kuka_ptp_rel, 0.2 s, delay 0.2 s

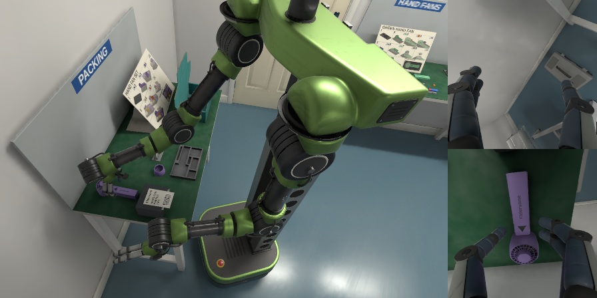R joints -14 32 51 -32 -108 -55, 603 -150 65, 0 0 -100, 42 91 0, 54, tips 0 -36 146, 12 35 147, -12 35 147. L joints -3 -6 105 3 -94 2, 531 191 94, 71 -5 -71, -71 -2 -71, 126, tips 0 75 145, 12 -74 147, -12 -74 147. Torso joints 722. Base. Camera 369 515 1083, -22 -59 -78, -96 26 8

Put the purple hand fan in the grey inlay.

R: PTP_REL {A1 0.24, A2 1.17, A3 -3.96, A4 0.49, A5 2.20, A6 1.69}
R: GRIP(49.0)
R: SET_thumb({thumb_x 0.0, thumb_y 4.3, thumb_z 0.0})
R: SET_index({index_x 0.0, index_y -3.9, index_z -0.3})
R: SET_middle({middle_x 0.0, middle_y -3.9, middle_z -0.3})
